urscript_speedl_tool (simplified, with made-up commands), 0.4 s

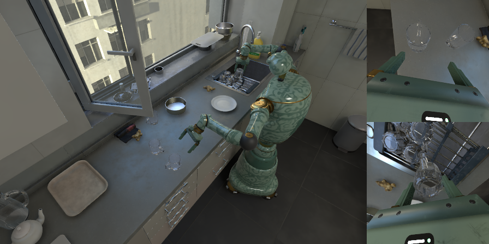R 485 975 1632, -10 99 -2, 99 10 0, 69. L -21 1001 801, -62 73 -29, -47 -5 88, 110. Base. Camera 1137, -2 71 71, 100 3 0

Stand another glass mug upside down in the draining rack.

right: speedl(in_tool([0.018, 0.024, 0.045, -0.23, 0.04, 0.23]), a=5)
right: rq_move(118)
left: speedl(in_tool([0.088, -0.093, 0.111, -0.04, 0.60, 0.18]), a=5)
left: rq_move(0)
set_base([0.000, 0.000, 0.000])
